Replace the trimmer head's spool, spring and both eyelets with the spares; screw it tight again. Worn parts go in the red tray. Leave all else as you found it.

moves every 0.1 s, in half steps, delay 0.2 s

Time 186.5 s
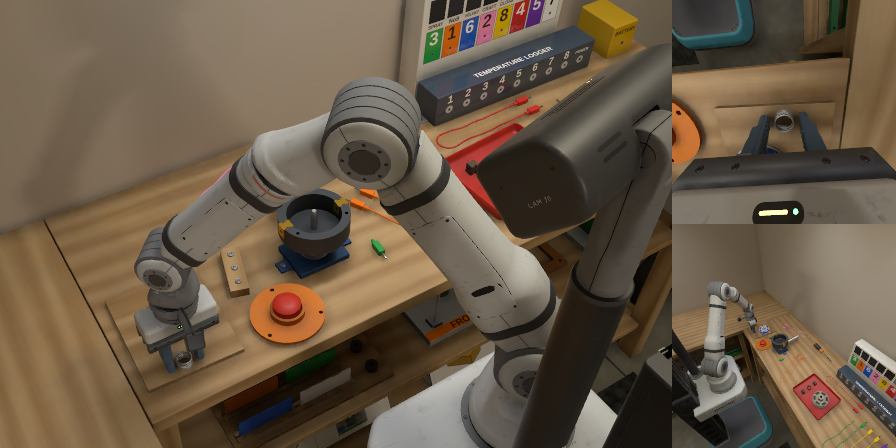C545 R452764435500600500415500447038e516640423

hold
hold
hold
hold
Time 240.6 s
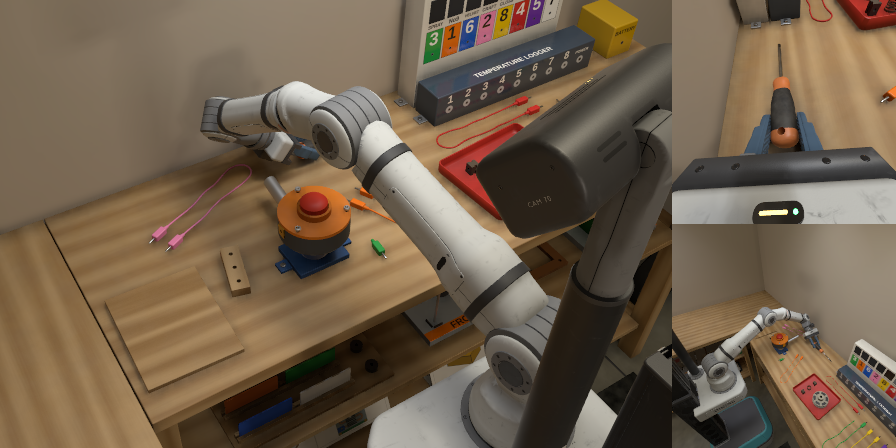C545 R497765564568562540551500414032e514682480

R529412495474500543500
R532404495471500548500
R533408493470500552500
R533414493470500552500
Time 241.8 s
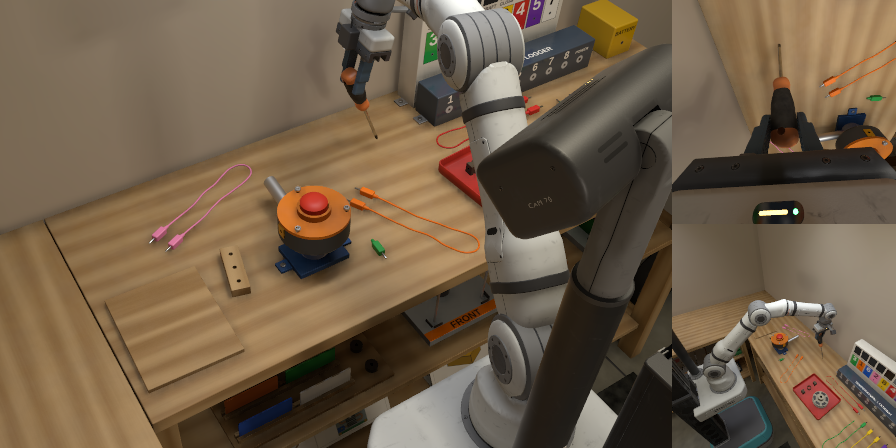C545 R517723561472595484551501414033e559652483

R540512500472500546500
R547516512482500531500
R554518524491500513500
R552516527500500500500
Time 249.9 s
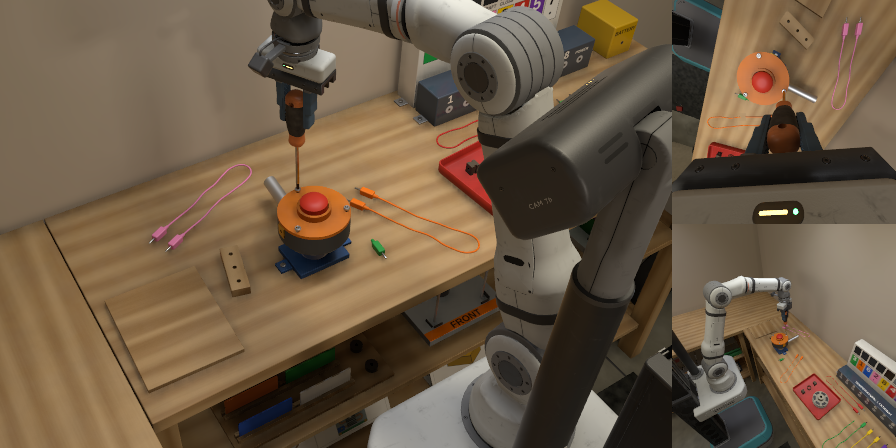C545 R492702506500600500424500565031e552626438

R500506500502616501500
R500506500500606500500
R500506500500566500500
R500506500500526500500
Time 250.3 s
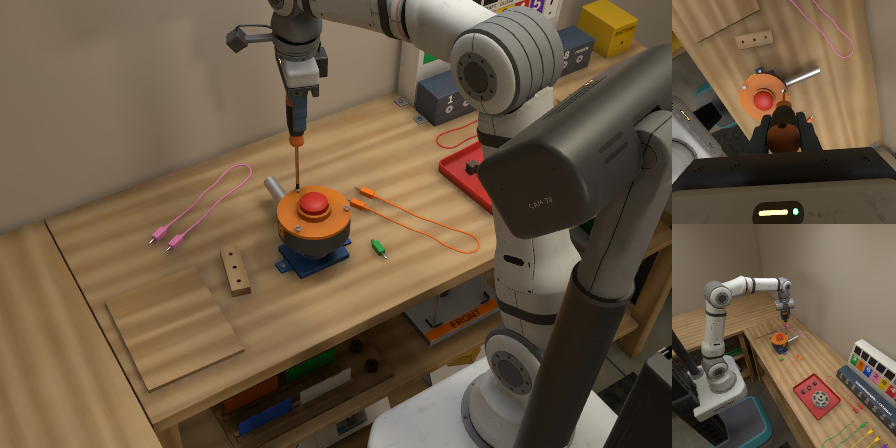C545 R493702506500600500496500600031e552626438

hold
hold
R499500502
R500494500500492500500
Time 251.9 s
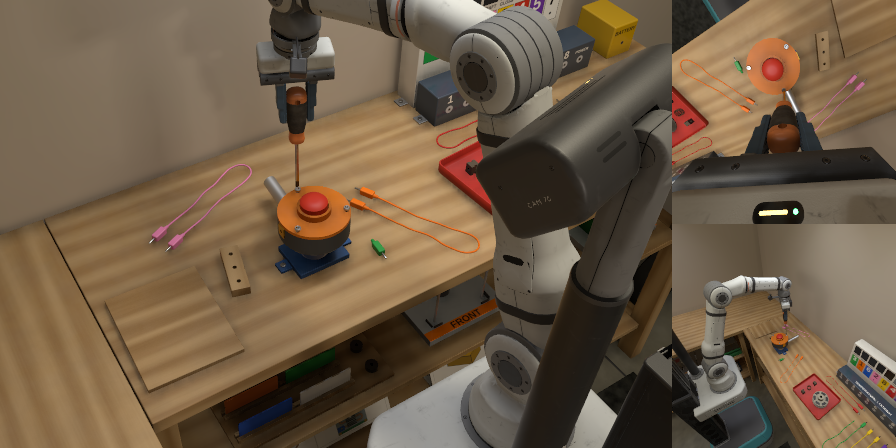C545 R492701506500600500408500461031e553626438

R501498498501380498500
R501498498501380498500
R500500500500382500500
R500500500500382500500
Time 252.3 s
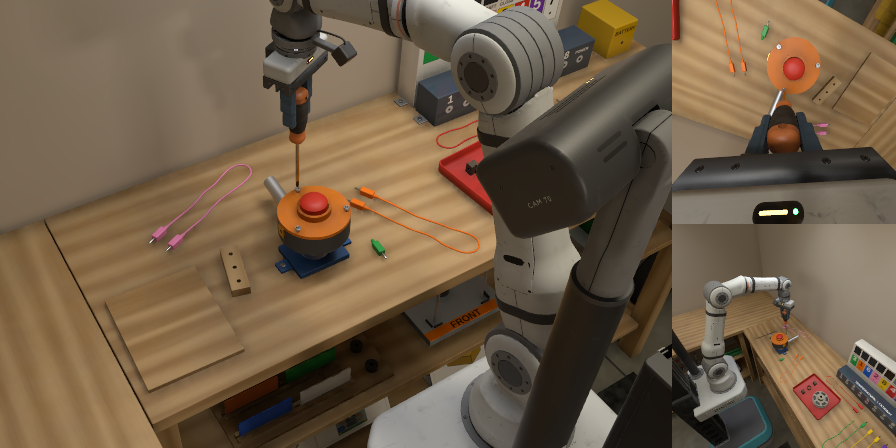C545 R492701506500600500470500404031e553626438

R500500500501382498500
R501498498501382498500
R501498498501382498500
R500500500500382500500
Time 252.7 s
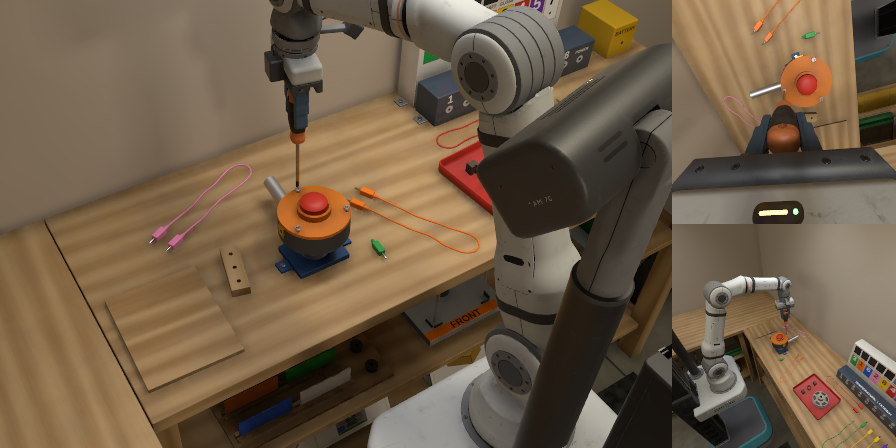C545 R492701506500600500554500416031e553626438

R500502500500384500500
R500504500500396500500
R501508498500436500500
R501512498500484500500
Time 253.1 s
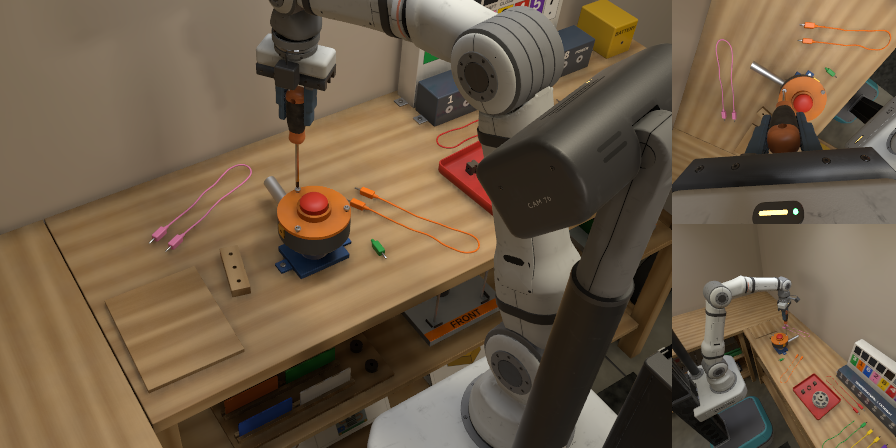C545 R492702506500600500598500482031e553626438

R500508500500540500500
R500506500500584500500
R499506502500610500500
R499508502500618500500
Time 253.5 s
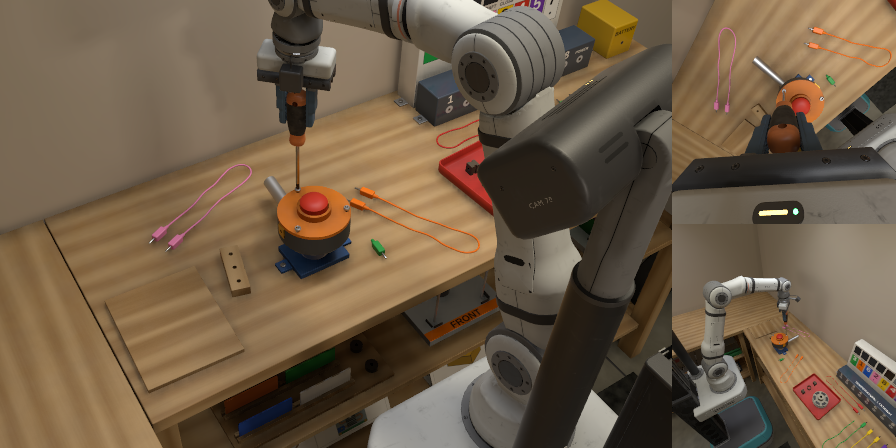C545 R492702506500600500589500454031e553626438

R499508502499620502500
R499508502499620502500
R499508502499622502500
R499508502500622500500
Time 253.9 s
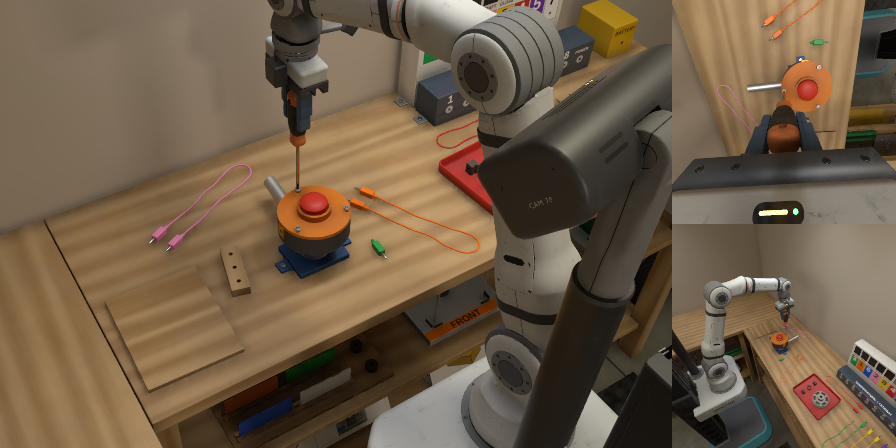C545 R492702506500600500533500406031e552626438

R499508502500620500500
R499508502499620502500
R500508500499622502500
R500508500500622500500
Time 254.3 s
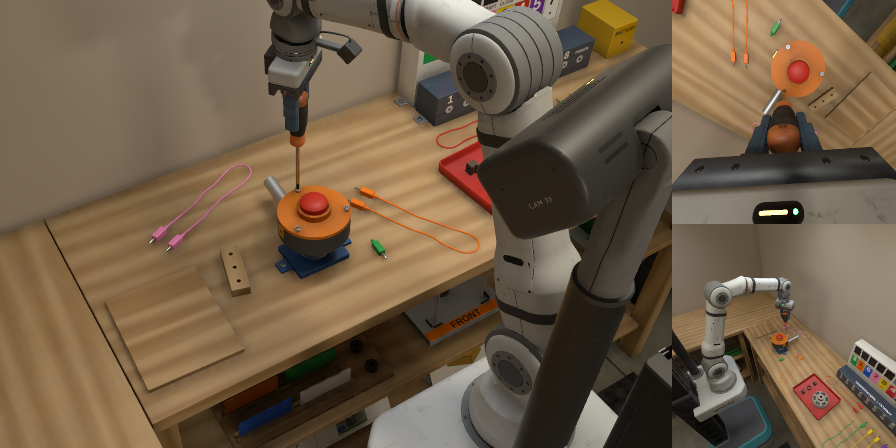C545 R492702506500600500449500414031e552626438

R499508502500620500500
R499508502499620502500
R499508502499622502500
R500508500502622501500
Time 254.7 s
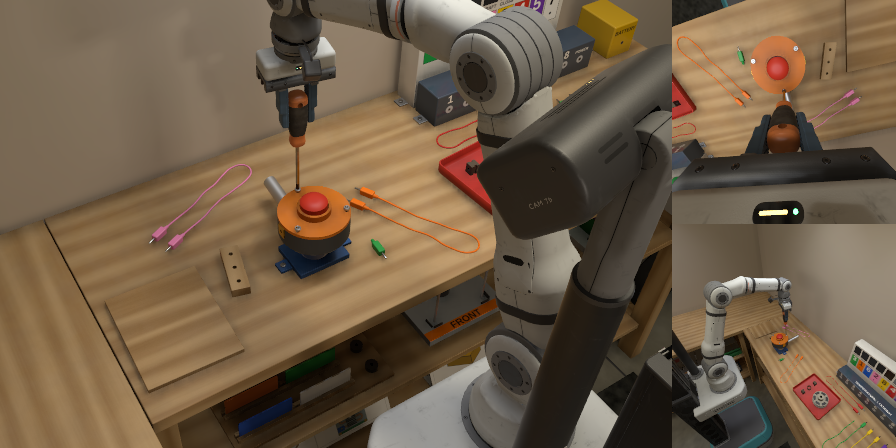C545 R492702506500600500401500483031e552626438

R500508500502620501500
R500508500499620502500
R499508502499620502500
R499508502500620500500
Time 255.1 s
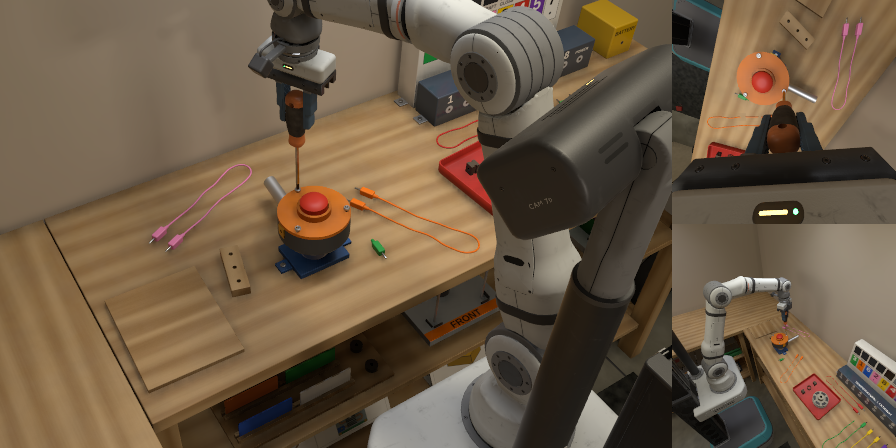C545 R493702506500600500424500565031e552626438

R500508500500618500500
R500508500500606500500
R500508500500568500500
hold
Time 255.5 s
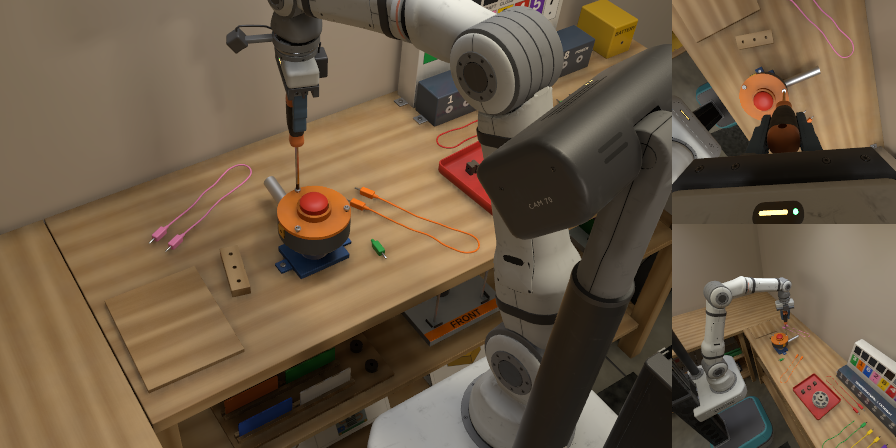C545 R493703506500600500495500600031e552626438

R500508500500506500500
hold
R499506502
R499500502
R499494502500494500500
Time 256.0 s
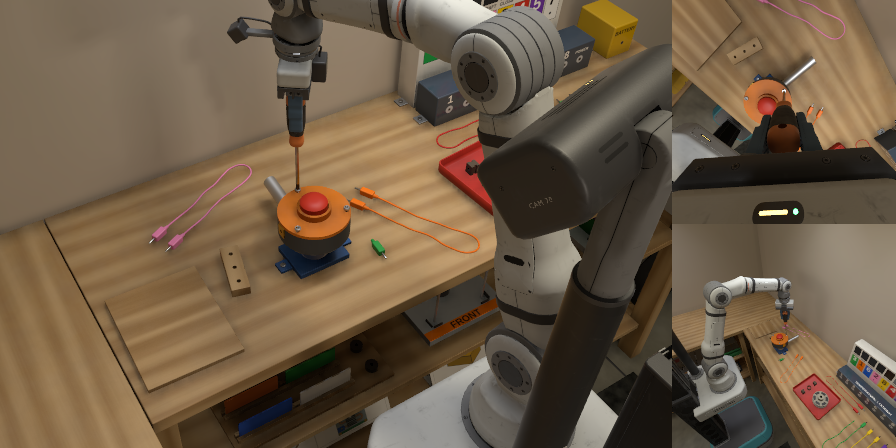C545 R493703506500600500507500600031e552626438

R500492500500458500500
R500492500502416501500
R500496500500392500500
R500498500501384498500
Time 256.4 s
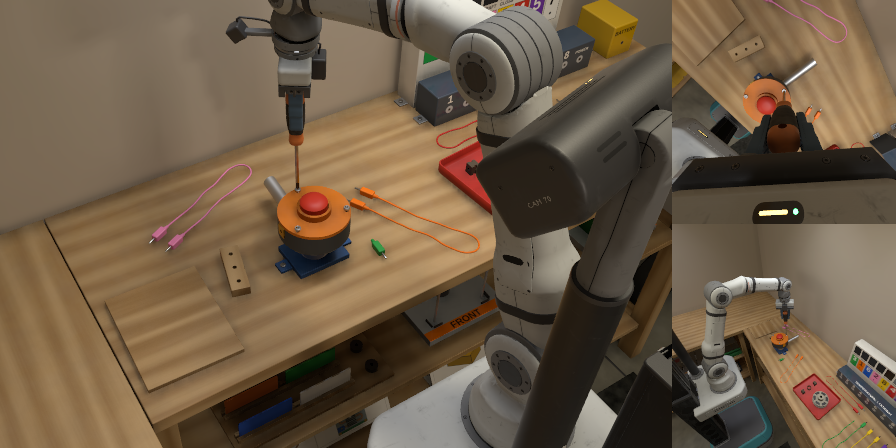C545 R492701506500600500476500597031e553626438

R500498500501382498500
R500498500500382500500
R500498500498382499500
R500500500498382499500
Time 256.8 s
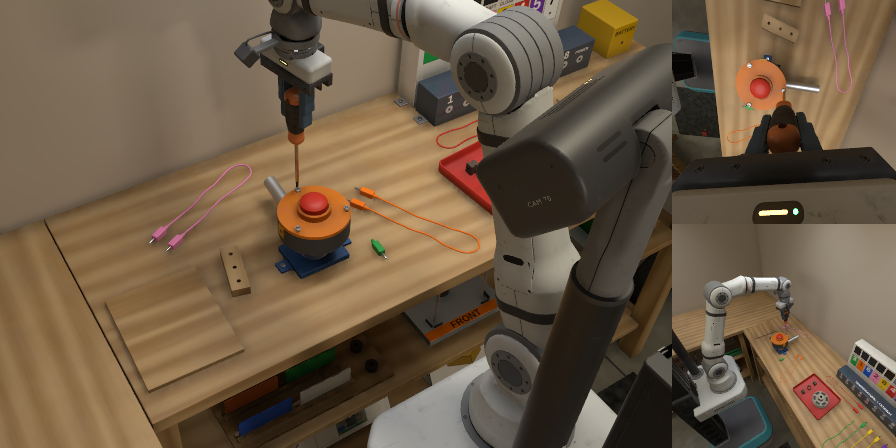C545 R492701506500600500416500555031e553626438

R500500500501382498500
R500500500500382500500
R501500498500380500500
R500500500500380500500
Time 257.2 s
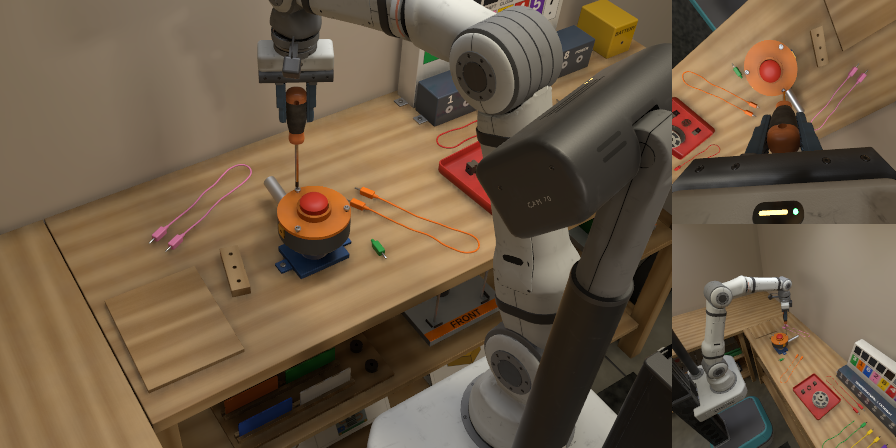C545 R492701507500600500404500472031e552626438

R501498498501382498500
R501498498501382498500
R500500500500382500500
R500500500500382500500
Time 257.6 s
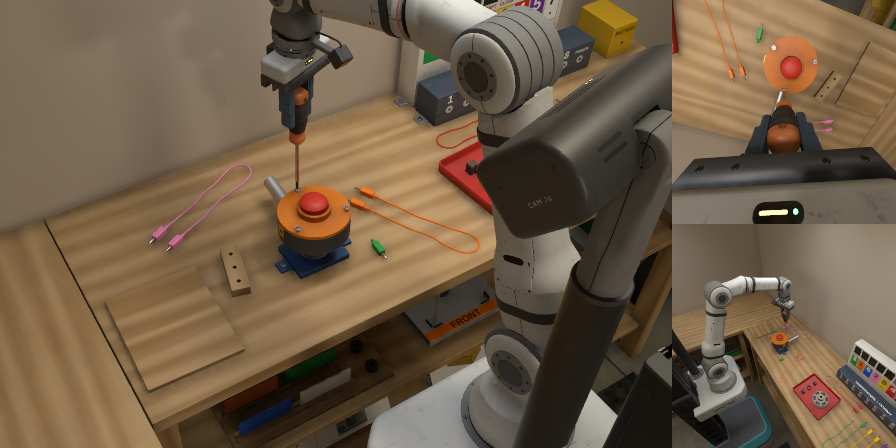C545 R492701506500600500470500405031e553626438

R500500500501382498500
R501498498501382498500
R501498498500382500500
R501500498500382500500
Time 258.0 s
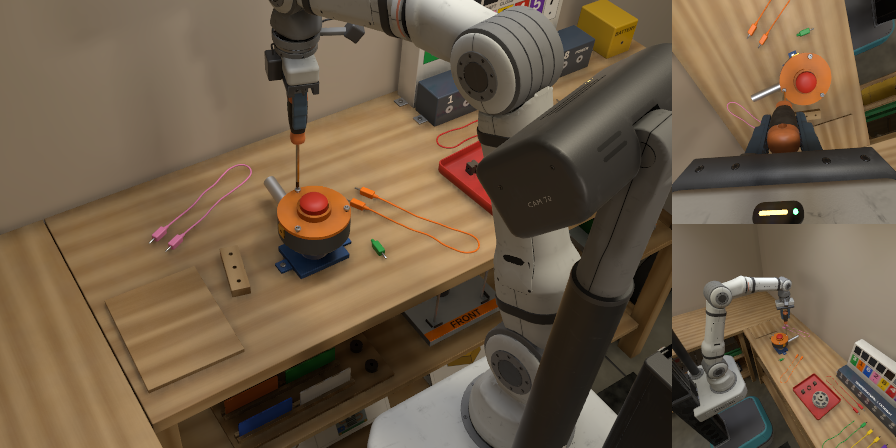C545 R492701506500600500544500410031e553626438

R500502500500384500500
R500504500500396500500
R500508500500436500500
R501512498500484500500
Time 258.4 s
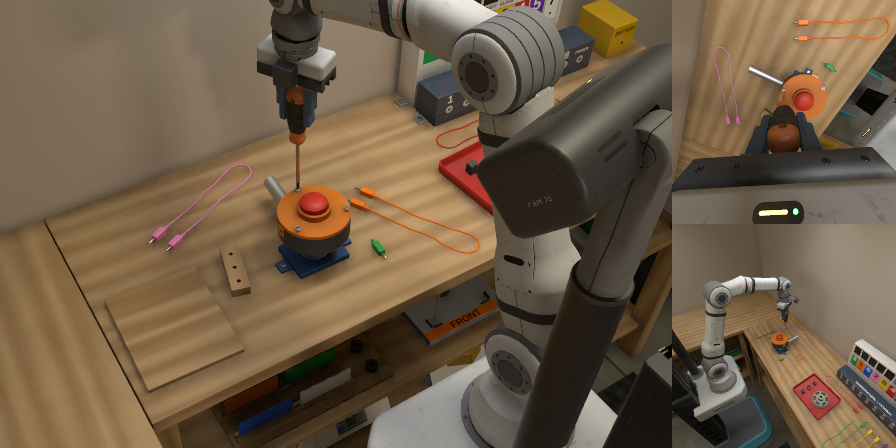C545 R492702506500600500598500482031e553626438

R501508498500540500500
R500508500500584500500
R499508502498610499500
R499508502498618499500
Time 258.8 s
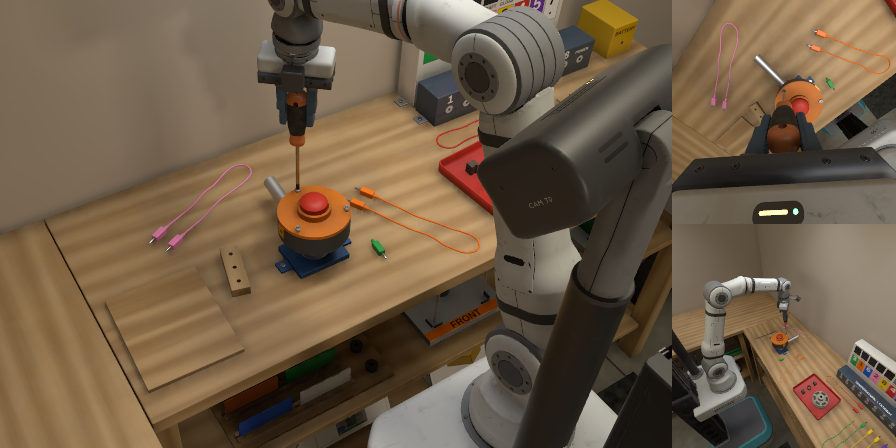C545 R493703506500600500593500463031e553626438

R500508500500620500500
R500508500500620500500
R500508500499622502500
R499508502499622502500
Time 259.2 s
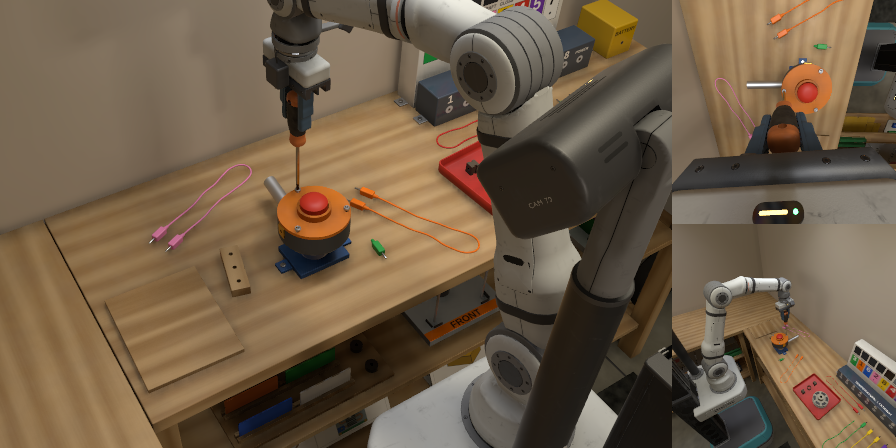C545 R492703506500600500543500410031e552626438

R499508502499620502500
R499508502500620500500
R499508502499622502500
R499508502499622502500
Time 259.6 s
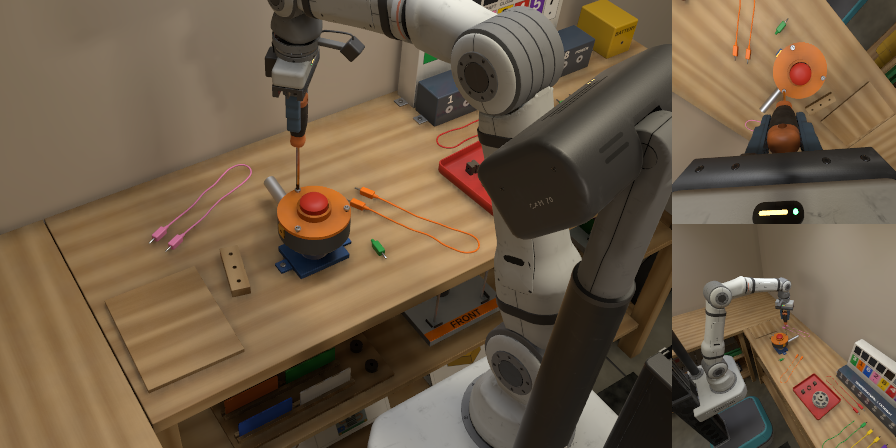C545 R492703506500600500459500409031e552626438

R499508502499620502500
R499508502500620500500
R500508500500622500500
R500508500502622501500
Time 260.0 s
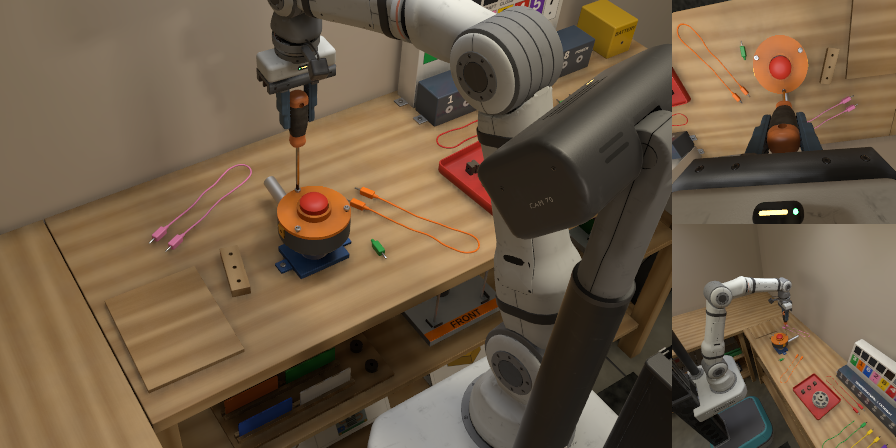C545 R492703506500600500404500473031e552626438

R500508500502620501500
R499508502499620502500
R501508503499620502500
R500508500500620500500
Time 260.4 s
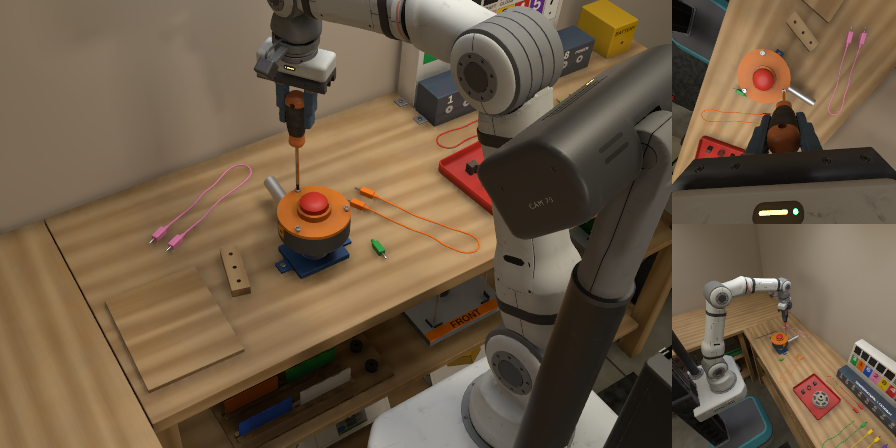C545 R492703506500600500417500556031e552626438

R500508500502618501500
R500508500500608500500
R499508502500568500500
R499508502500526500500
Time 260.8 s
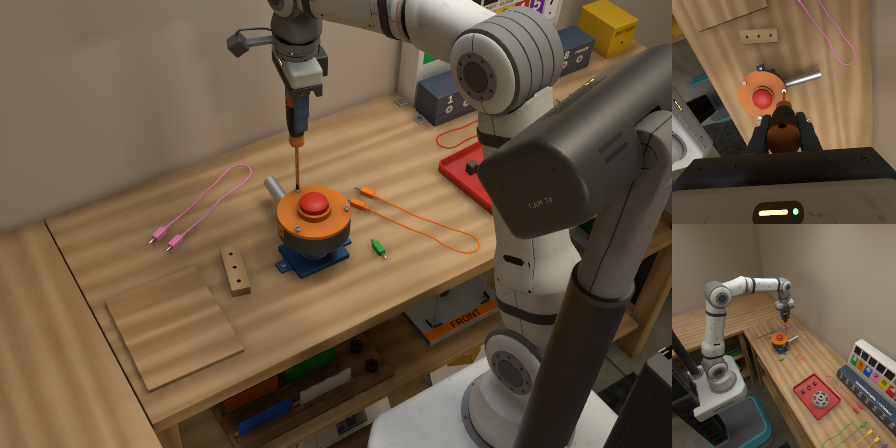C545 R493703506500600500487500599031e552626438

hold
hold
R500500500
R500494500500494500500
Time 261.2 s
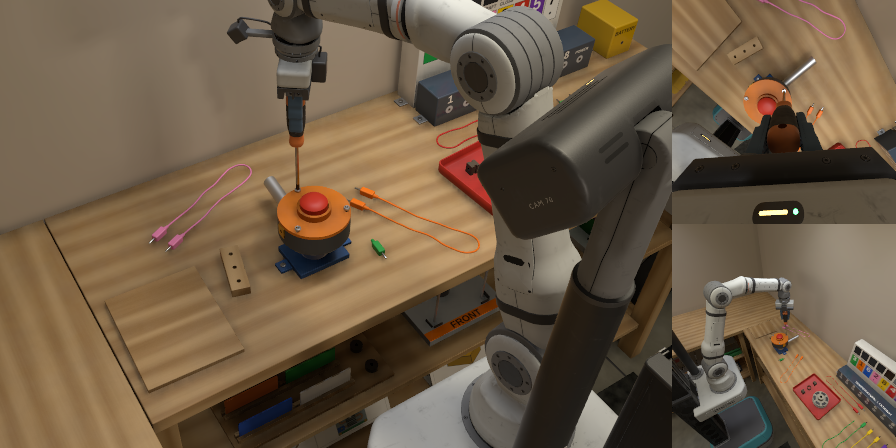C545 R493703506500600500507500600031e552626438

R500492500500458500500
R500492500500416500500
R500496500501392498500
R500498500501384498500
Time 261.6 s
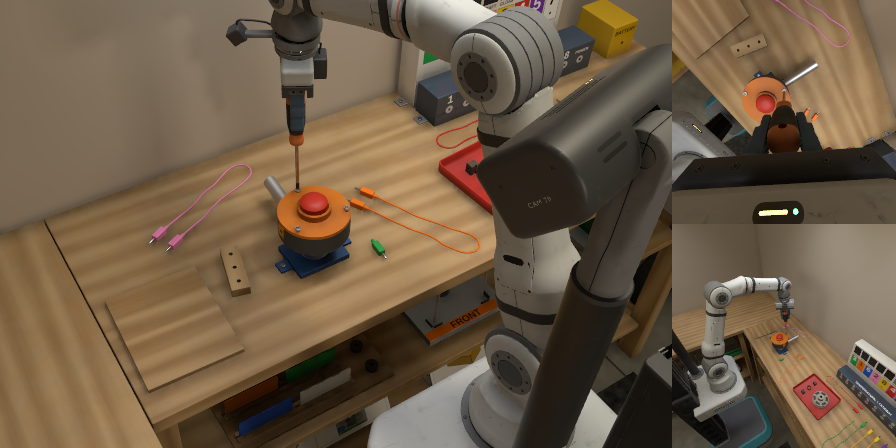C545 R492702506500600500476500597031e553626438

R500498500500382500500
R500498500500382500500
R500500500500382500500
R500500500499382497500
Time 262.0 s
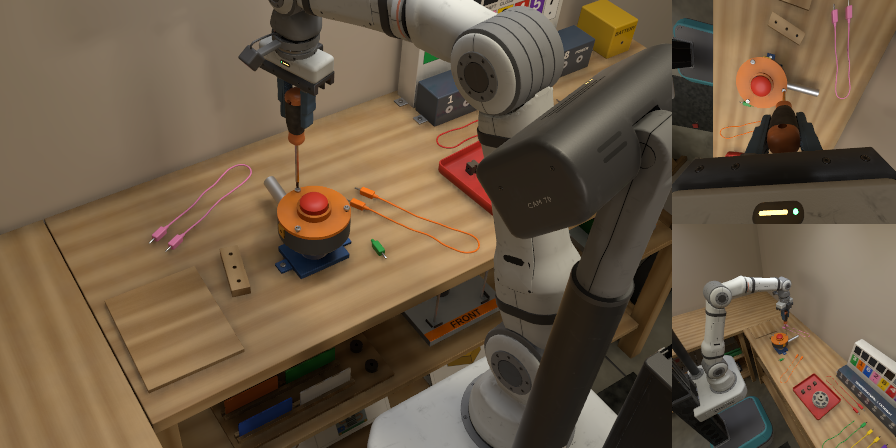C545 R492701506500600500411500545031e553626438

R500500500499382497500
R500500500500382500500
R500500500500382500500
R500498500500382500500
